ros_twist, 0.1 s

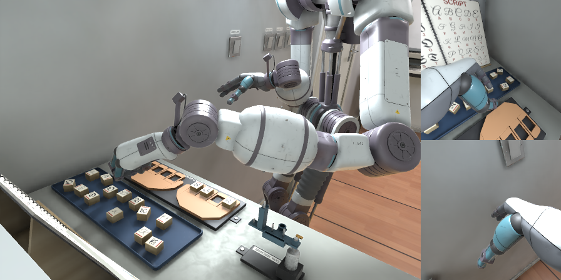R 335 -85 145, 82 -3 -58, -4 -100 0, 119, tips 21 -14 152, 30 130 154, 6 130 155. L 707 323 71, 18 -57 -80, -95 -30 1, 19, tips 21 -30 153, 23 -86 155, 9 -55 93. Base. Camera 684 1030 474, -23 -88 -41, -97 23 4

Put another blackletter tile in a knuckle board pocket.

right_twist: {linear: {x: 0.000, y: 0.000, z: 0.000}, angular: {x: 0.00, y: 0.00, z: 0.00}}
right_gripper: {position: 0.119}
right_thumb: {thumb_x: 0.000, thumb_y: 0.000, thumb_z: 0.000}
right_index: {index_x: 0.000, index_y: 0.000, index_z: 0.000}
right_middle: {middle_x: 0.000, middle_y: 0.000, middle_z: 0.000}
left_twist: {linear: {x: 0.219, y: -0.070, z: -0.005}, angular: {x: -0.20, y: -0.05, z: -0.48}}
left_gripper: {position: 0.019}
left_thumb: {thumb_x: 0.000, thumb_y: 0.000, thumb_z: 0.000}
left_index: {index_x: 0.000, index_y: 0.000, index_z: 0.000}
left_middle: {middle_x: 0.000, middle_y: 0.000, middle_z: 0.000}
cmd_vel: {linear: {x: 0.000, y: 0.000}, angular: {z: 0.00}}
